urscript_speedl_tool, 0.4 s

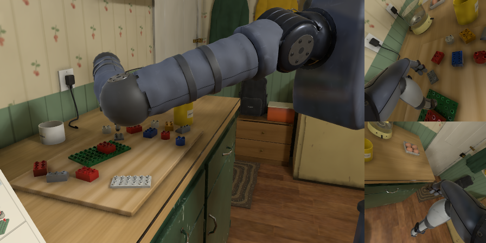R 388 137 1175, 0 100 0, -49 0 87, 96, tips 15 -12 123, 21 106 124, 4 106 125, -13 107 122, -28 104 102. L -207 302 912, 1 100 0, 20 0 -98, 73, tips 15 -3 124, 24 -90 125, 6 -90 125, -10 -41 63, -22 -40 57. Base. Camera 390, 0 31 95, 100 0 0

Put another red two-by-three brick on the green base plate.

speedl(in_tool([0.000, 0.000, 0.000, 0.00, 0.00, 0.00]), a=5) # right
rq_move(0) # right
set_thumb([0.000, 0.000, 0.000]) # right
set_index([0.000, 0.000, 0.000]) # right
set_middle([0.000, 0.000, 0.000]) # right
set_ring([0.000, 0.000, 0.000]) # right
set_little([0.000, 0.000, 0.000]) # right
speedl(in_tool([0.064, -0.128, 0.018, 0.01, 0.01, 1.29]), a=5) # left
rq_move(63) # left
set_thumb([0.000, 0.000, 0.000]) # left
set_index([0.000, 0.000, 0.000]) # left
set_middle([0.000, 0.000, 0.000]) # left
set_ring([0.000, 0.000, 0.004]) # left
set_little([0.000, 0.000, 0.000]) # left
set_base([0.000, 0.000, 0.000])
